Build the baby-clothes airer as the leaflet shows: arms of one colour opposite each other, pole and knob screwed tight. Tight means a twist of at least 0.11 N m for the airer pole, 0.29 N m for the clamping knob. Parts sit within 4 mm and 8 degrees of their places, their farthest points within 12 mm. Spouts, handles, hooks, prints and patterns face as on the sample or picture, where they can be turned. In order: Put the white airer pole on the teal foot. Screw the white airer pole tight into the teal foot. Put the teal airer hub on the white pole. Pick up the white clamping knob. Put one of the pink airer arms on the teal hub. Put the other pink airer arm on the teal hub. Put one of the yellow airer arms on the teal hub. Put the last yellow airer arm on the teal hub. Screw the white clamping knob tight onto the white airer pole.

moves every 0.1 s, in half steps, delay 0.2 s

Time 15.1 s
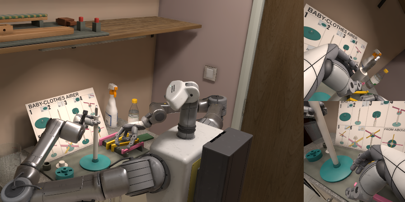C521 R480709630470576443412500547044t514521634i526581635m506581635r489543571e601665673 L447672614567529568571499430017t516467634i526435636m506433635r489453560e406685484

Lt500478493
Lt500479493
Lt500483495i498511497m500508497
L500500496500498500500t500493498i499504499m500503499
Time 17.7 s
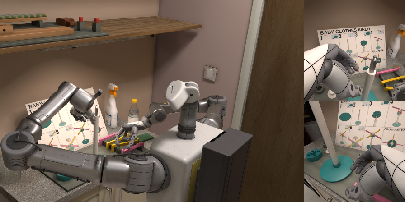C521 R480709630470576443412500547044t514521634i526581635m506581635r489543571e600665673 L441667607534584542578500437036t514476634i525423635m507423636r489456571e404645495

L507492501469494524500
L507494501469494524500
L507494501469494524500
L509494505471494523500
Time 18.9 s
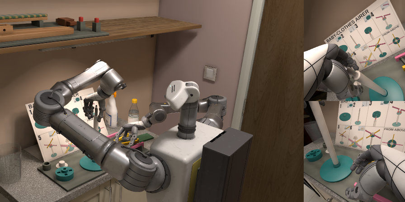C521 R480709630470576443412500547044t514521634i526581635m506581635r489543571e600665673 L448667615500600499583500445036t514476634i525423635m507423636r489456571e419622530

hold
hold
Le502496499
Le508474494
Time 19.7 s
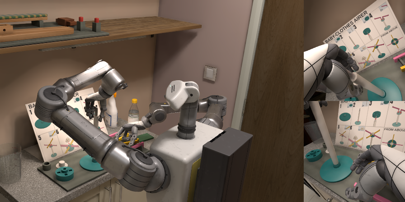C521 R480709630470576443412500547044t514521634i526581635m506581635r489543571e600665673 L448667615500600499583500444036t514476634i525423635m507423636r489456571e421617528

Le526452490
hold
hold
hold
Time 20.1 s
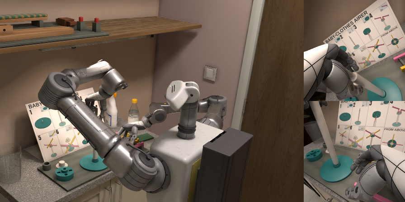C521 R480709630470576443412500547044t514521634i526581635m506581635r489543571e600665673 L448667615500600500583500444036t514476634i525423635m507423636r489456571e427604525

L499500498500504500500t500497500i500501500m500503500
L501498497500508500500t501494500i500505500m500507500
L500498496500512500500t501491500i500508500
L500498496502516499500t501496500i500510500m500506499
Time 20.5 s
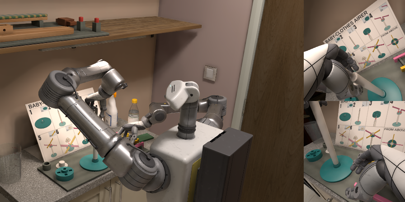C521 R480709630470576443412500547044t514521634i526581635m506581635r489543571e600665673 L448667615500600500583500444036t514475634i525423635m507424636r489456571e428603525

L500498496502530499500t501496500i500504500m500505499
L501498497500546500500t500501500i500504500m500504500
L500500496500560500500t501490498i500502499m500504499r500500499
L498498496500570500500t502476491i499510496m499510495r500500497
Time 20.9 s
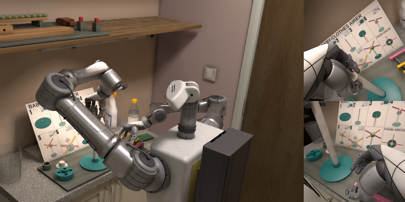C521 R480709630470576443412500547044t514521634i526581635m506581635r489543571e600665673 L448667615500600500575500433020t515469634i525433635m507432635r489456571e425605522

L498498496502574499500t505462482i497516493m499516491
L499498498502574499500t504463482i497516493m499516491r500500497
L499496498501566497500t504463482i497518493m499518491r500500497
L500496500501556497500t504464482r500500497e476552492
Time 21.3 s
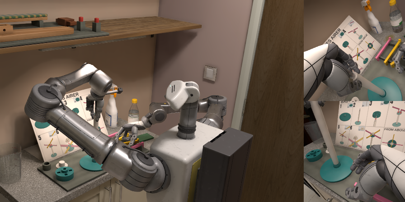C521 R480709629470576443412500547044t514521634i526581635m506581635r489543571e600665673 L448667615499600499537500407014t516465633i525435634m506435634r489456569e417614514

L500496500502534499500t503466484i498517493m500517492r500500497
Lt502469487i498515495m502513494r500499497
Lt502474489i498513495m502511495r500499497
Lt501477491i498510496m501509496r500499497
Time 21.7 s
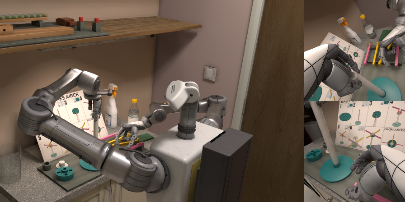C521 R480709630470576443412500547044t514521634i526581635m506581635r489543571e600665673 L448667615499600500499500400012t516464633i525435634m504436634r489456565e412623511

L500498500t500484495i498507498m500506498
L500498500499496498500t500494498i499502499m500502499r500500501
L500498500499488498500t500499500i500499500m500499500
L499498498500466500500t500499500
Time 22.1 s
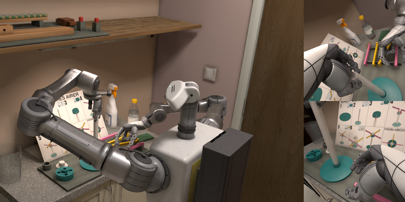C521 R480709630470576443412500547044t514521634i526581635m506581635r489543571e600665673 L448667615499600500498500400013t516465633i526435634m506436634r489455562e412624511

L499498498500442500500t500499500i500499500m500499500
L501498497500420500500t500499499i500499500m500499500
L504498498500406500500t500501499i500497500m500497500
L502498499499400503500t499505499i500493500m500494500r500501503
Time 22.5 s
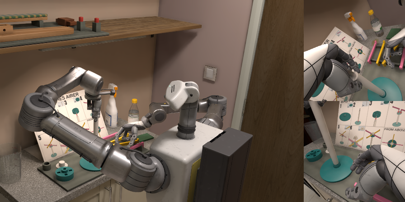C521 R480709630470576443412500547044t514521634i526581635m506581635r489543571e601665673 L447667615501600500527500404018t516468634i526433634m506435634r489455563e417615513

L501498497499400503500t499505500i500494501m501494501r500501505e568440572
L501498497499400503500m501495501r500501506
L500498496499400503500t500501501
L500498496499398503500i499500500r500500503
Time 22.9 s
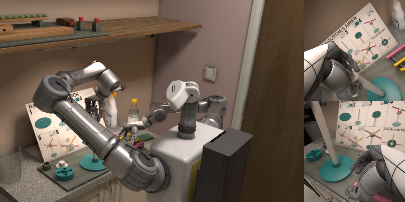C521 R480709630470576443412500547044t514521634i526581635m506581635r489543571e600665673 L448667615501600500577499436027t515472633i526428635m506430634r489456566e426605522

L501498497499398503500
L503500496498400501500t500499500e572488576
L503500496498402501500e583478566
L503496496499412503500e581478556
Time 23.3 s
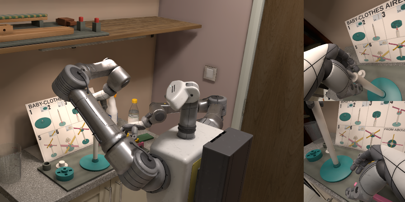C521 R480709630470576443412500547044t514521634i526581635m506581635r489543571e600665673 L447667615500600500600500501030t515473634i526427635m507427635r489457571e438601538

L503496496501426502500e567488547
L500496496500456500500
L498498496
hold
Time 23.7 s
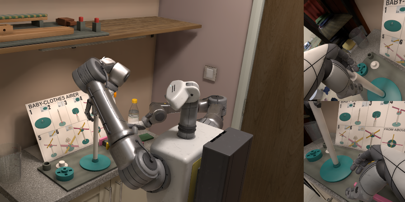C521 R480709630470576443412500547044t514521634i526581635m506581635r489543571e600665673 L448667615500600500580500560029t515472634i525427635m507427635r489456571e453596548

L500500496500500500500
hold
hold
L501498497500504500500t500498500i500501500m500501500
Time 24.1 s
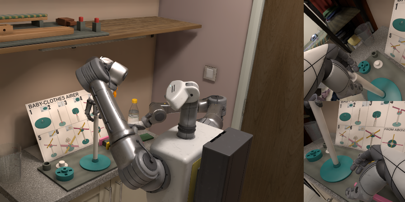C521 R480709630470576443412500547044t514521634i526581635m506581635r489543571e600665673 L447667615500600500575500566029t515472634i525427635m507427635r489456571e454596549

L501498497500508500500t501495500i500504500m500505500
L500498496500514500500
L500498496500520500500t501496500i500504500m500505500
L500498496500542500500t501496500i500504500m500503500e496482478
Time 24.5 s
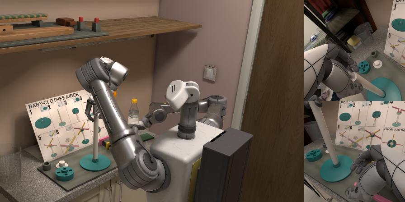C521 R480709630470576443412500547044t514521634i526581635m506581635r489543571e600665673 L448667615500600500578500563024t515469634i525429635m507430635r489456571e454596549

L500498496500568500500t500495499i500502500m500502500
L500498496502592499500t502482494i499507497m500507496r500500498
L500498496502606499500t504467486i498514494m499515492r500500497
L497498495502614499500t504465484i498515494m499517492r500500497e440492418
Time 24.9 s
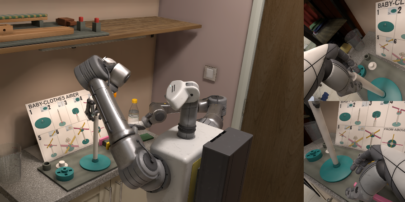C521 R480709630470576443412500547044t514521634i526581635m506581635r489543571e600665673 L448667615500600499592500539018t516467634i525433635m507433635r489456571e453592544

L497496495500616500500t504465483m499517491r500500497
L497496495500616500500t504464482i498515494m499517491r500500497
L498496496502614499500t503466484i497514495m500517492r500500497
L496496495502614499500t503469486i497512495m500516492r500500497e407566423
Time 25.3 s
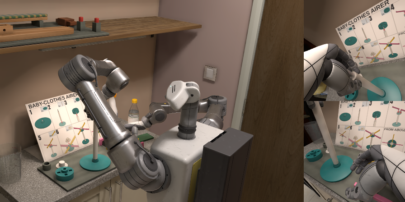C521 R480709630470576443412500547044t514521634i526581635m506581635r489543571e600665673 L448667615500600499593500463013t516464633i525435634m506434634r489456568e441590528

L496496495502612499500t502473488i498510496m501514493r500499497
L495496498502602499500t501476490i499509497m499512495r500499497
L495496498503586496500t501479492i499507498m500510496
L496496500503552496500t501481493i498506498m499511495r500499498
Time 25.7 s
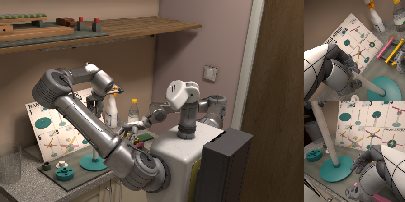C521 R480708630470576443412500547044t514521634i526581635m506581635r489543571e600665673 L448667615499600499538499408013t516464633i525435634m507433635r489456564e424602513

Lt500482493m500510495
Lt500483494r500499499
Lt501480493m500511495r500499499
Lt501483494i499506498m500509496
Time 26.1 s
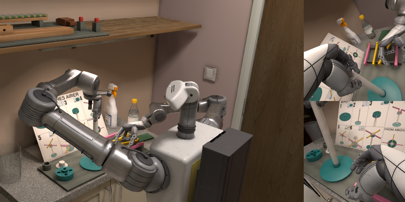C521 R480709630470576443412500547044t514521634i526581635m506581635r489543571e600665673 L448667615499600500499500400014t516464633i525435634m506433635r489455561e416614509

L497496499500496500500t500494498i500502499m500503499
L499496498500488500500t500500499i500499500m500499500r500501501
L501496497500466500500t500501500e523460507
L499496498500442500500i500498500m500499500
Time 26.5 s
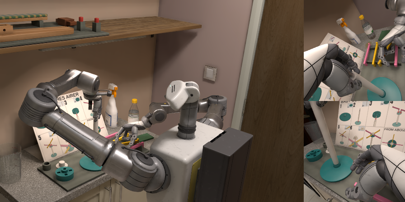C521 R480709629470576443412500547044t514521634i526581635m506581635r489543571e600665673 L448667615500600500499500400014t516465633i525435634m506434634r489454560e416614509

L501496497500420500500m500499500
L501496497500406500500t500501500i500497500m500496500
L502496499501400502500t500502499i500496500e581426561
L500498500501400502500t500503499i500497500
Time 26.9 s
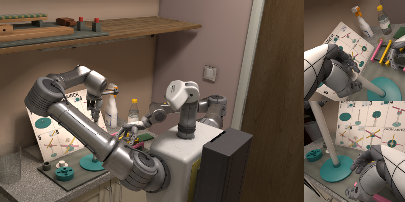C521 R480709630470576443412500547044t514521634i526581635m506581635r489543571e600665673 L448667615501600500543499410019t516468634i525433634m506432634r489455561e426599514

L501498497499400503500i500499500
L500498496499400503500t500502501i500499501m500499501r500501504e578474582
L500498496499400503500i500499501m500499501r500501506
L501498497498400501500t500501501i500498501m500498500r500501506
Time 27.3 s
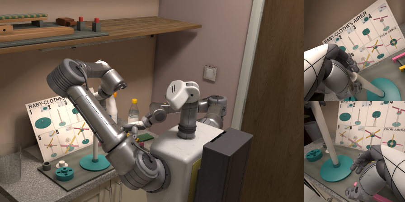C521 R480709630470576443412500547044t514521634i526581635m506581635r489543571e600665673 L448667615501600500591500459025t515470633i525429634m506429634r489455561e442590528

L501500497498400501500m500499500r500501506
L501500497498402501500e546526576
L503500496498410501500i500499500r500500503
L503500496500426500500
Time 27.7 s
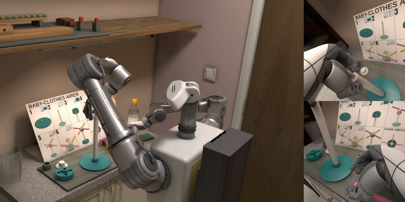C521 R480709630470576443412500547044t514521634i526581635m506581635r489543571e600665673 L448667615500600501598500519028t515471634i525428635m506427635r489456568e450591540

L502500495500456500500
hold
L502498495499498498500
hold
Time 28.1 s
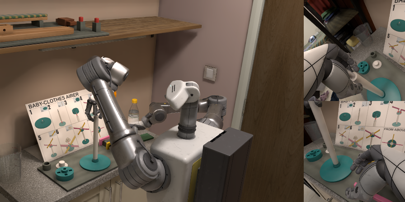C521 R480709630470576443412500547044t514521634i526581635m506581635r489543571e600665673 L448667615499600500576500565028t515471634i525427635m506427635r489456571e455595549

hold
L501500497500504500500i500501500m500501500
L501500497500508500500t501497500i500504500m500505500
L501498497500514500500
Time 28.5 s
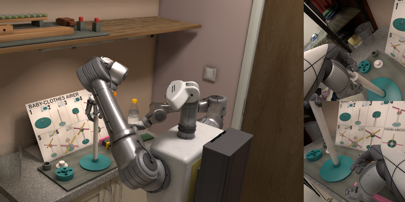C521 R480709630470576443412500547044t514521634i526581635m506581635r489543571e600665673 L448667615500600500575500566028t515472634i525427635m506427635r489456571e455596549

L500496496500520500500i500504500m500505500
L500498496500542500500t500497500i500504500m500504500
L498498496501568502500t500498501i500504500e485476460
L500498496502592499500t500497501
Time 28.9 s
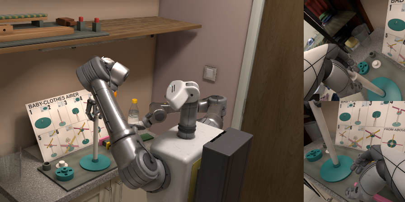C521 R480709630470576443412500547044t514521634i526581635m506581635r489543571e600665673 L448667615500600500581500558021t515469634i525431635m506432635r489456571e455595548

L500496496502606499500t500495499m500503499
L500498496500612500500t502478492i498509496m500510495r500500498e439490421
L501498497500614500500t503468486i497516494m499516492r500500497
L501496497502614499500t502475490i498512495m499512494r500500497
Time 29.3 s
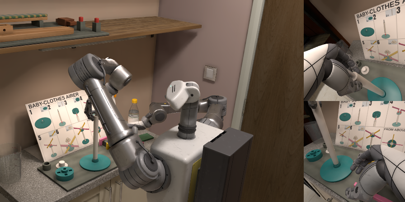C521 R480709630470576443412500547044t514521634i526581635m506581635r489543571e600665673 L448667615500600500600500503017t516467635i526434635m506434635r489456571e448590537

L499496498501614497500t502476491i498513496m500513495r500500497e410546415
L498496496501614497500t502476491r500500497
L501496497502612499500t502478491i498512496m500512495r500500497
L501496497503602496500t501481493i499510497m499510496r500500497
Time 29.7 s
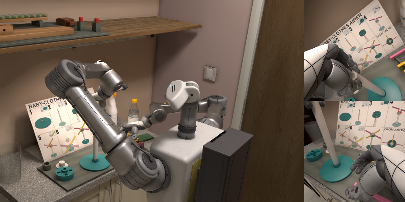C521 R480709630470576443412500547044t514521634i526581635m506581635r489543571e600665673 L448667615500600499571500429014t516465634i525435635m506435635r489456568e433594519

L499496498501584497500t501485495i499507498m499508497r500499497
L499496498501550497500t500487496i499506498m500507497r500499497
L501496497501520497500t500489497i499505499m500505498r500499497
Lt500490497m500504498r500499498
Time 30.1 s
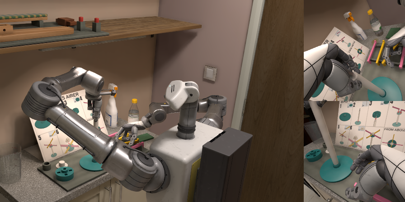C521 R480709630470576443412500547044t514521634i526581635m506581635r489543571e601665673 L448667615499600500507500400014t516466634i526435635m506436635r489456564e418611510

Lt500491498i500504499
Lt500491497r499498499
Lt500491498
Lt500491498m500504499
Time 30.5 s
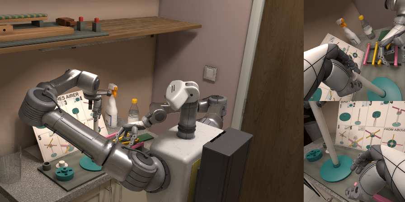C521 R480709630470576443412500547044t514521634i526581635m506581635r489543571e601665673 L448667615500600500498500400015t516467634i526435635m506435635r489455561e416614509

L500496496t500489497m500505498
Lt500488496i499505498
Lt500490497i499504498
Lt500491497m500504498
Lt500489497i499505499m500505498
L501496497500498500500t500495499i499503500m500503499
L501496497500494500500t500500501i500501500m500501500
L501496497500478500500t500501500i500499500m500499500e515474504
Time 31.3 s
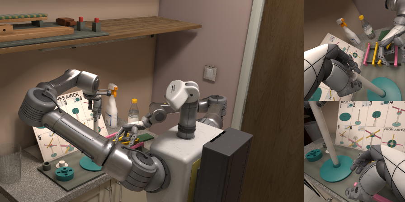C521 R480709630470576443412500547044t514521634i526581635m506581635r489543571e600665673 L448667615500600500499500400015t516466634i526435635m507435635r488453560e416614509

L501498497500454500500
L503498496500430500500t500500499i500498500m500499500
L503498496501414502500t500501500m500498500
L503498496499404503500t499505500i500495500m500495500e579420553
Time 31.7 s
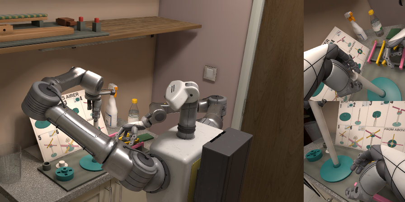C521 R480709630470576443412500547044t514521634i526581635m506581635r489543571e600665673 L448667615501600500521500402019t515469634i526434636m507434636r488453560e419609510

L501498497499400503500i500494500m500492500r500502505
L499496498499398503500t500503500m500494500r500501505
L498498496499398503500m500497500r501501506
L500498496499400503500t500499500r501501506e574480584
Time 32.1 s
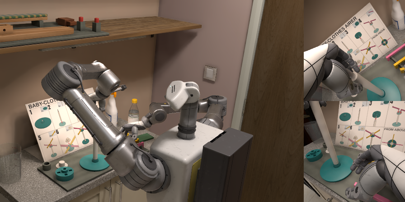C521 R480709630470576443412500547044t514521634i526581635m506581635r489543571e600665673 L448667615501600500582499443030t515473634i526428635m507426636r488455564e437591522

L501500497498400501500
L501498497498400501500r500502504
L503500496498400501500
L503500496498406501500e542528569
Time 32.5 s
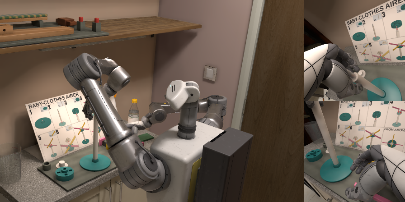C521 R480709630470576443412500547044t514521634i526581635m506581635r489543571e600665673 L448667615501600500600499502029t515472634i526427635m507426636r489456569e447589534

L502502495500418500500r500500501
L500500496500440500500
hold
L501498497498492501500
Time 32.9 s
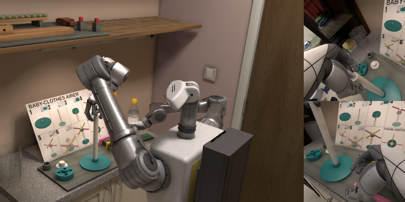C521 R480709630470576443412500547044t514521634i526581635m506581635r489543571e600665673 L448667615500600501580500560029t515472634i526427635m507426636r489457571e455593547

L503498496
hold
L501498497500504500500t501496500i499504500m500504500
L500498496502506499500t501495500i499505500m500506500
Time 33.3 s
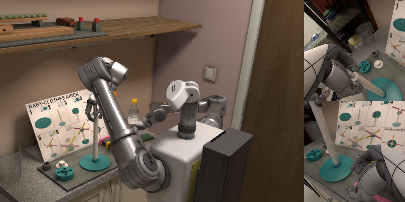C521 R480709630470576443412500547044t514521634i526581635m506581635r489543571e600665673 L448667615500600500575500566029t515472634i526427635m507426636r489457571e456595550

L500498496502510499500t501495500i500505500
L500498496500514500500t501496500i500505500m500505500
L501498497500530500500t500496499i500502499m500502499
L501500497500556500500t501483494i499507497m500507496r500500498
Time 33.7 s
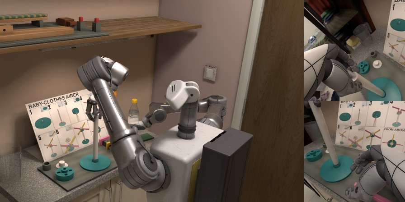C521 R480709630470576443412500547044t514521634i526581635m506581635r489543571e600665673 L448667615500600500579500562020t515468634i526432636m507432636r489457571e455595549

L500498496500582500500t503473489i498512495m499512494r500500497
L499498494500600500500t503471488i498514495m499514494r500500497e461476434
L497496495502610499500t504465484i497517494m499517492r500500497
L497496495502614499500t504464483i497518493r500500497
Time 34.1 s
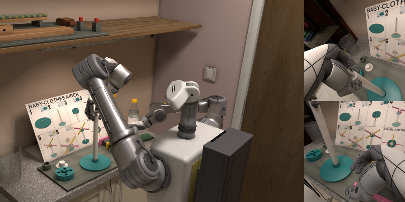C521 R480709630470576443412500547044t514521634i526581635m506581635r489543571e600665673 L448667615500600499598500522014t516464633i526434634m506434634r489456569e452591543

L498496496502614499500t504464483i497518493m500517492r500500497e422516413
L498496496500614500500t503468486i497516494m500515493r500500497
L498496496502614499500t502472488i497514495m500513494r500499497
L498498496501614497500t501476491i498511496m500511495r500499497
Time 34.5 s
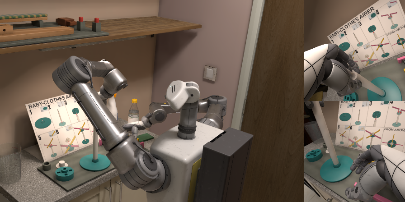C521 R480709629470576443412500547044t514521634i526581635m506581635r489543571e600665673 L448667615500600499584500445013t516464633i526435634m506435634r489456566e440590526

L498498496501608497500t501480493i498509497m500509496r500499497e414590446
L499496498501596497500t500483495i499508498m500508497
L499496498504570498500t500485495i498507498m500507497r500499498
L499496498504534498500t500486496m500506498
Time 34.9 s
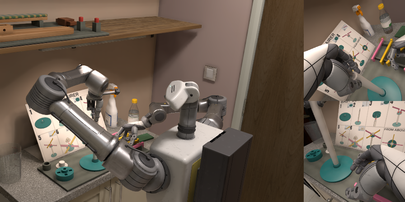C521 R480709630470576443412500547044t514521634i526581635m506581635r489543571e600665673 L448667615499600499521499402014t516465634i526435635m506434635r489455562e422604511

Lt500487496i499506498r500498499
L499496498499500498500t500487496
Lt500487496
Lt500487496
